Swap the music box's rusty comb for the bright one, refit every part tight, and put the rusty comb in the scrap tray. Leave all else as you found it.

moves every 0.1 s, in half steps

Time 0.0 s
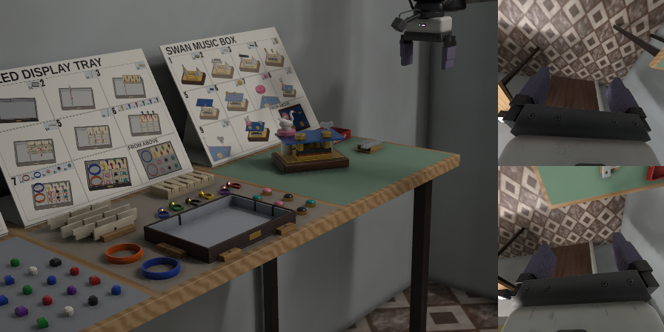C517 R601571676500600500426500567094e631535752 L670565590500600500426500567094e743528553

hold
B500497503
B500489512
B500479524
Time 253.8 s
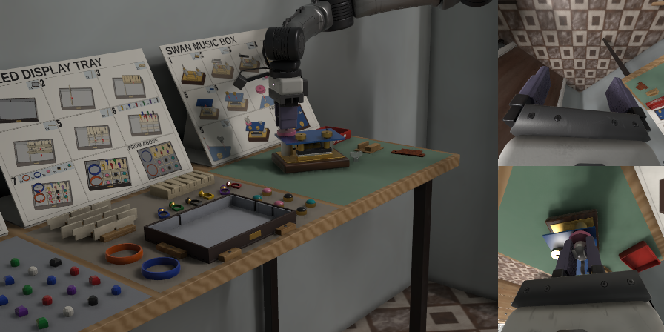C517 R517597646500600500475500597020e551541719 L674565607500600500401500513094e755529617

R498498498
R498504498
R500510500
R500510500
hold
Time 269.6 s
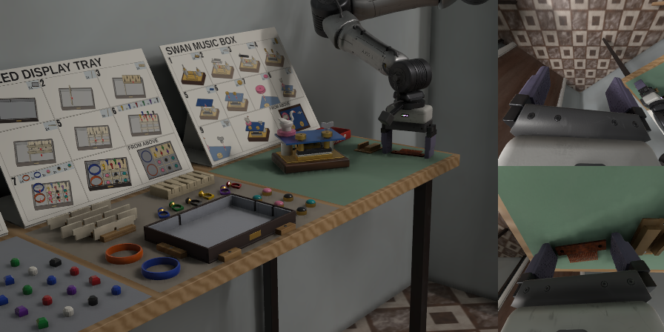C517 R588620659500600500414500551090e551543726 L674565607500600500401500513094e755528617

hold
R500500500500500500460
R500500500500500500460
R500500500500500500490
R500500500500500500490
R500500500500500500490
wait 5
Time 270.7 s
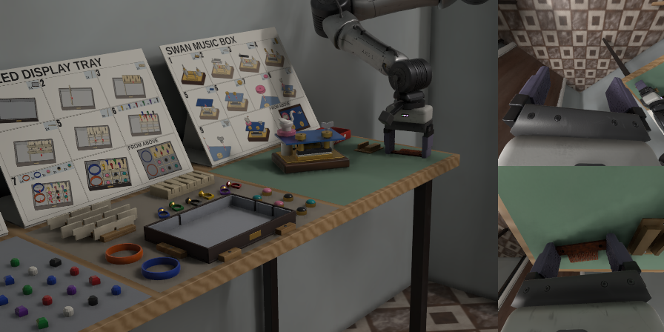C517 R588620659500600500414500551077e551543725 L674565607500600500401500513094e755528617

R500486500
R497472503500502500500
R482466512500518500500
R467468526500534500500
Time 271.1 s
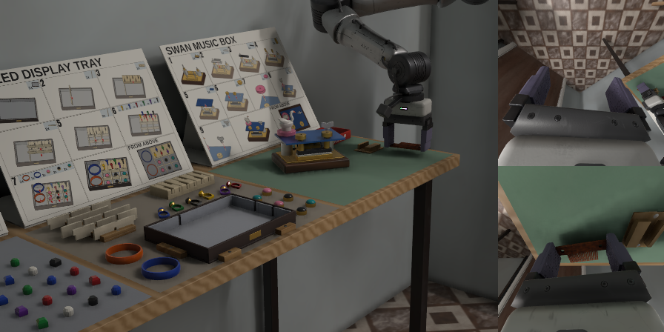C517 R587615660500600500417500556077e550539727 L674565607500600500401500513094e755528617

R453474539500550500500
R442480545502560500500
R439484548502564500500
R437486548500566500500e506426538
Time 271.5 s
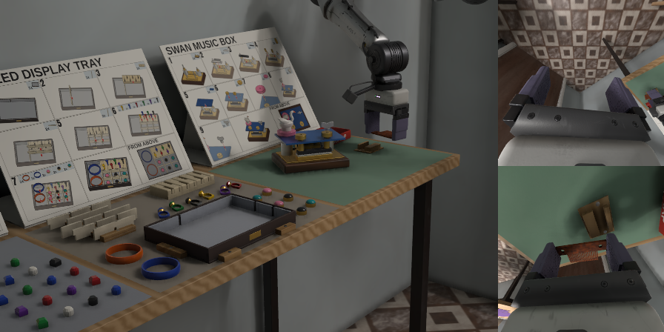C517 R575610670500600500448500586077e550522735 L674565607500600500401500513094e755528617

R437492550500566500500e508436539
R437494550500566500500
R439494550500566500500
R437496550500566500500
